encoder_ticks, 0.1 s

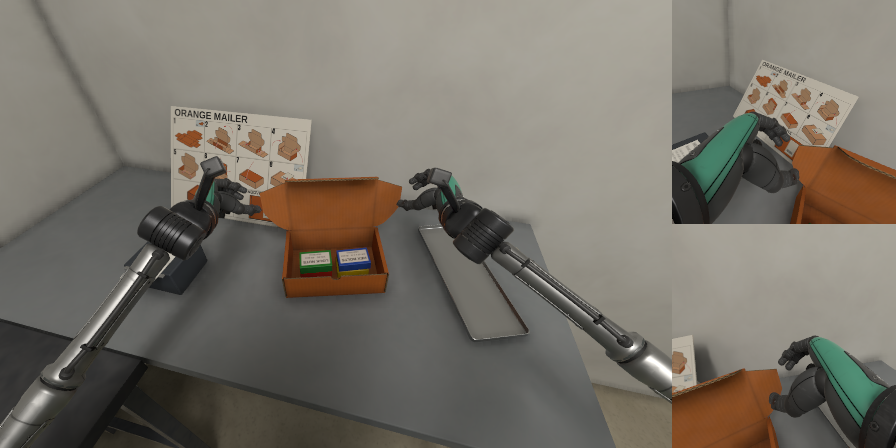R joints 23 44 -33 111 -3 -46 107, 594 -180 1060, 64 51 -58, 74 -61 28, 45, tips 15 17 124, 23 77 125, 6 77 125, -10 40 66, -21 39 59. L joints 19 29 -22 111 4 -55 92, 591 160 1053, 57 -54 -62, -75 -65 -13, 44, tips 15 -17 125, 24 -76 126, 7 -77 125, -10 -40 66, -22 -39 59. Torso joints 358. Base. Head -2 40. Camera 98 -4 1423, 74 -3 -67, -4 -100 0
2309,2546,1676,3314,2012,1525,3270,45,15,17,124,23,77,125,6,77,125,-10,40,66,-21,39,59,2263,2382,1795,3313,2088,1420,3090,44,15,-17,125,24,-76,126,7,-77,125,-10,-40,66,-22,-39,59,358,0,0,2048,2021,2504

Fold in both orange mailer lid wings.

2322,2495,1690,3296,2016,1450,3317,45,15,17,125,23,77,125,7,77,125,-10,40,65,-21,39,59,2260,2307,1802,3304,1983,1366,3165,44,15,-17,125,24,-77,126,6,-77,125,-10,-40,66,-21,-39,59,358,0,0,2048,2020,2505
